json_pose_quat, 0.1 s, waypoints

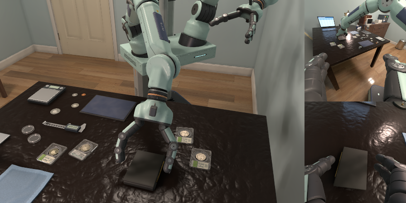R 825 -560 49, 45 -48 -75, -64 -76 11, 115, tips 0 -70 176, 15 68 178, -15 68 178. L 502 24 249, 17 -91 -38, -97 -23 12, 152, tips 0 92 177, 15 -91 178, -15 -91 178. Camera 1291 -773 590, -74 39 -55, 47 88 -1
{"right": {"position": [0.825, -0.560, 0.049], "rotation": [0.166, 0.887, -0.302, 0.309], "gripper": 0.115, "thumb": [0.000, -0.070, 0.176], "index": [0.015, 0.068, 0.178], "middle": [-0.015, 0.068, 0.178]}, "left": {"position": [0.502, 0.024, 0.249], "rotation": [0.382, 0.672, -0.488, 0.406], "gripper": 0.152, "thumb": [0.000, 0.092, 0.177], "index": [0.015, -0.091, 0.178], "middle": [-0.015, -0.091, 0.178]}}

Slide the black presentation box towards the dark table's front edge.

{"right": {"position": [0.825, -0.559, 0.046], "rotation": [0.165, 0.887, -0.298, 0.312], "gripper": 0.110, "thumb": [0.000, -0.064, 0.177], "index": [0.015, 0.065, 0.178], "middle": [-0.015, 0.065, 0.178]}, "left": {"position": [0.502, 0.024, 0.250]}}
